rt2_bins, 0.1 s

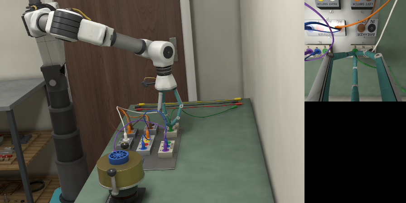R 527 -417 59, 1 -1 -100, 62 78 0, 3, tips 0 -8 199, 6 4 199, -7 4 199. Base. Camera 516 -1955 664, -3 95 -31, 99 0 -11

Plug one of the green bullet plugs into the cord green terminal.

0 129 128 130 128 128 128 252 128 120 130 137 133 130 119 134 130 128 128 128
